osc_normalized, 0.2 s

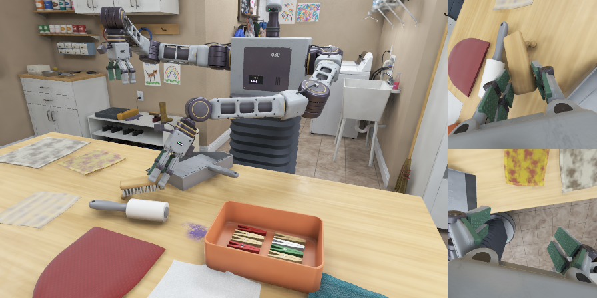R 478 -496 285, -1 0 -100, -42 -91 0, 112. L 763 -157 72, 50 -35 -79, -76 -61 -21, 45. Camera 1381 293 464, -86 -33 -38, -37 93 1

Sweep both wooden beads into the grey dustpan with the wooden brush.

[0.000, 0.001, 0.000, 0.000, 0.000, 0.000, -1.00, -0.032, -0.049, 0.000, -0.005, -0.007, 0.239, 0.36]
